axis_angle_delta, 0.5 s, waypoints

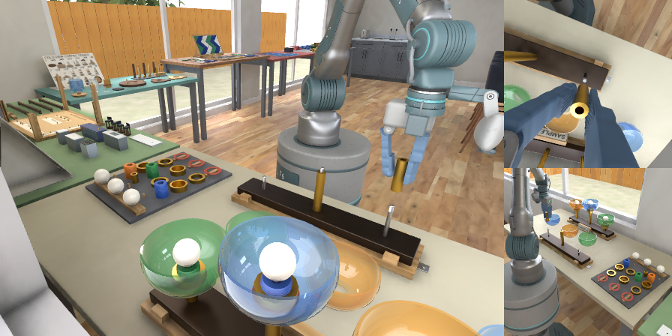R 206 478 205, 0 0 -100, -46 89 0, 20. Base. Camera 737 805 484, -43 -79 -44, -88 47 1

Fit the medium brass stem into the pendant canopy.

position: -0.7 -0.3 -4.6; gripper: 1.2
base: 0.0 0.0 0.0
